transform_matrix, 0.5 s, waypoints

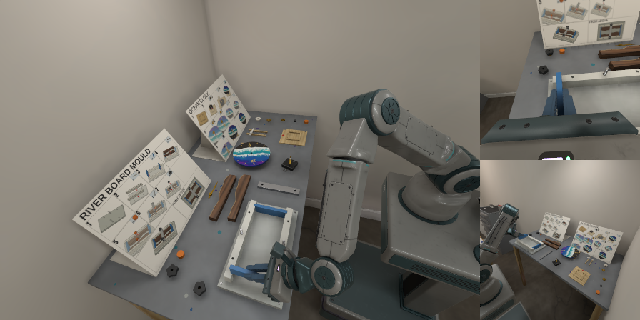R 510 457 87, 81 10 -58, 12 -99 -1, 11. Base. Camera 384 656 704, 38 -65 -66, -90 -43 -9
matrix: 0.574 0.123 0.810 0.510 0.067 -0.992 0.104 0.457 0.816 -0.005 -0.577 0.087; gripper: 0.011
base: 0.000 0.000 0.000

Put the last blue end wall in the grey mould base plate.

matrix: 0.573 0.123 0.810 0.510 0.067 -0.992 0.103 0.457 0.817 -0.005 -0.577 0.076; gripper: 0.000
